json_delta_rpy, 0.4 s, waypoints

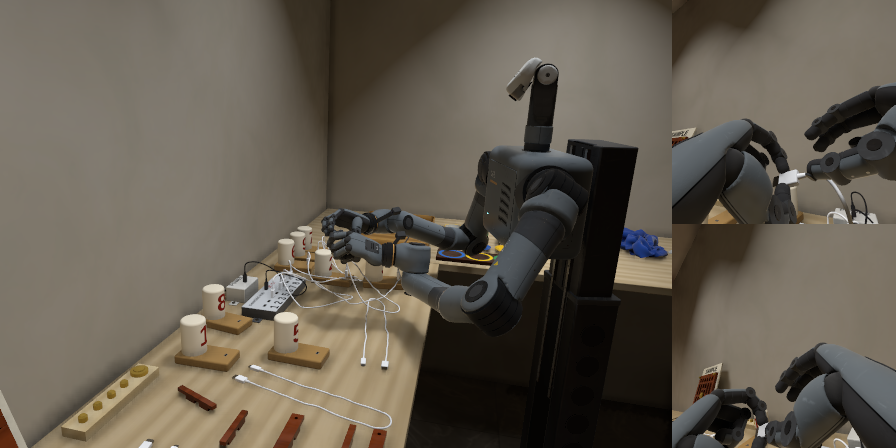R 541 -41 218, 33 87 -36, 82 -7 57, 34, tips 16 22 123, 26 72 125, 6 72 125, -13 40 66. L 557 4 182, 80 -37 -47, -60 -41 -69, 3, tips 16 -32 106, 25 -58 109, 6 -45 63, -14 -42 57. Base. Camera 553 1278 607, 0 -97 -26, -100 0 3

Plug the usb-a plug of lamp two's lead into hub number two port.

{"right": {"position": {"x": 3.4, "y": 10.1, "z": -20.3}, "rotation": {"roll": 0.0, "pitch": 0.1, "yaw": 0.1}, "grip": 0.36, "thumb": {"thumb_x": 0.1, "thumb_y": -0.2, "thumb_z": 0.0}, "index": {"index_x": -0.5, "index_y": 0.1, "index_z": 0.0}, "middle": {"middle_x": 0.0, "middle_y": 0.6, "middle_z": 0.0}, "ring": {"ring_x": -0.1, "ring_y": 0.0, "ring_z": 0.1}}, "left": {"position": {"x": 0.6, "y": 0.0, "z": -0.8}, "rotation": {"roll": 0.1, "pitch": 0.1, "yaw": -0.1}, "grip": 0.00, "thumb": {"thumb_x": 3.0, "thumb_y": -8.0, "thumb_z": -3.0}, "index": {"index_x": -1.0, "index_y": 10.0, "index_z": -7.0}, "middle": {"middle_x": 0.0, "middle_y": 0.0, "middle_z": -0.1}, "ring": {"ring_x": 0.0, "ring_y": -1.0, "ring_z": -1.0}}}
